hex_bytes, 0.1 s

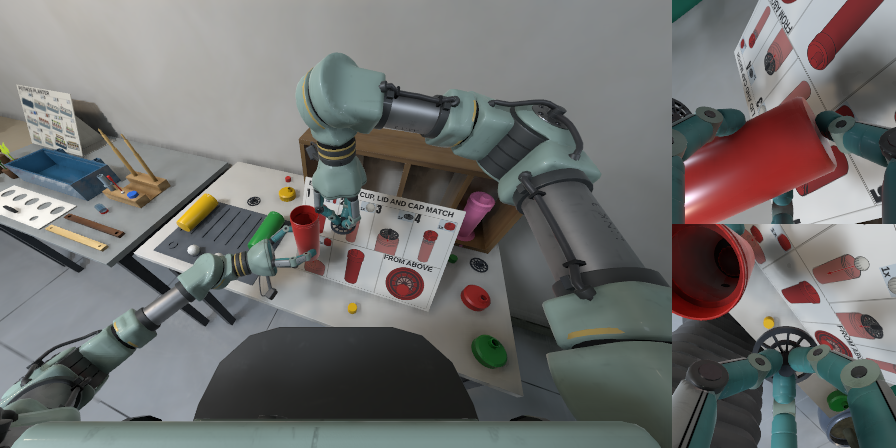R 14 344 323, 8 100 2, 99 -8 8, 7, tips 0 -10 146, 11 6 146, -10 6 147. L -73 481 347, 95 0 31, 0 100 0, 59, tips 0 34 146, 34 -21 146, -33 -21 146. Base. Head 0 48. Camera 1446, 0 75 67, 100 0 0

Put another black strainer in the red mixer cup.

86373478583D8017ADFFF800800800800800800800800800800800800800800800AFF800800800800800800800800800800800800800800
